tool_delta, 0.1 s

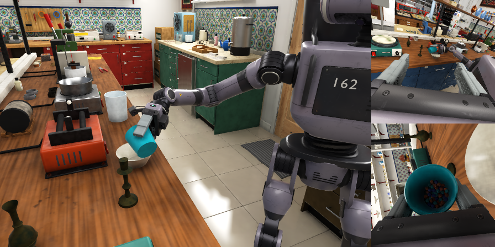R -124 343 611, -26 35 -90, -1 93 36, 75. L 513 82 470, -98 10 15, 14 -10 99, 94. Camera 457, 0 42 91, 100 -1 0

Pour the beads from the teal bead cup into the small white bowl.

R505499498508500518490 L500500500
